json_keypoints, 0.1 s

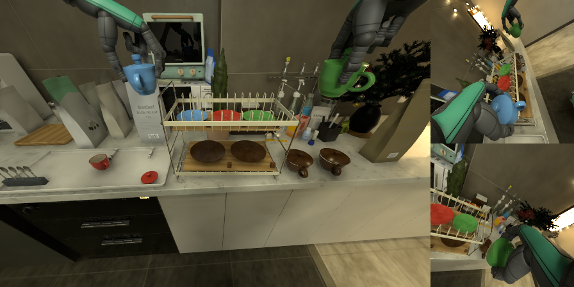R 435 -233 421, 6 -3 -100, 92 -38 7, 54, tips 15 14 124, 24 82 125, 7 82 125, -11 43 56, -22 42 51. L 489 163 407, 2 -4 -100, -42 91 -4, 53, tips 15 -11 124, 24 -79 125, 6 -80 125, -10 -43 56, -22 -42 51. Base. Head 0 30. Camera 140 0 468, 81 0 -59, 0 -100 0
{"right": {"points": [427.6, -229.5, 540.5, 401.0, -218.6, 418.3, 469.1, -246.5, 423.2], "thumb": [14.8, 13.5, 124.2], "index": [23.7, 82.2, 125.5], "middle": [6.5, 82.4, 125.4], "ring": [-10.6, 42.9, 56.0], "little": [-22.2, 42.2, 50.8]}, "left": {"points": [486.3, 167.8, 527.1, 473.6, 196.5, 405.7, 504.0, 130.3, 408.8], "thumb": [15.4, -11.2, 124.4], "index": [24.2, -78.5, 125.2], "middle": [6.5, -79.7, 125.2], "ring": [-10.0, -43.2, 55.9], "little": [-21.9, -41.8, 51.0]}, "base": [0.0, 0.0, 0.000], "head": [0.001, 0.519]}

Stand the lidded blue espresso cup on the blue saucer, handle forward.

{"right": {"points": [426.6, -229.1, 541.4, 406.9, -221.1, 419.7, 461.2, -243.3, 423.6], "thumb": [16.3, 34.6, 121.0], "index": [22.6, 71.4, 124.6], "middle": [6.0, 69.8, 122.8], "ring": [-10.8, 43.2, 56.0], "little": [-21.8, 42.2, 50.8]}, "left": {"points": [518.1, 124.2, 523.8, 512.2, 148.1, 402.8, 530.2, 92.9, 404.9], "thumb": [16.9, -34.3, 121.4], "index": [22.8, -66.7, 123.5], "middle": [6.3, -67.8, 122.3], "ring": [-10.1, -43.4, 55.7], "little": [-21.5, -41.8, 51.1]}, "base": [0.1, 0.2, 0.000], "head": [0.002, 0.521]}
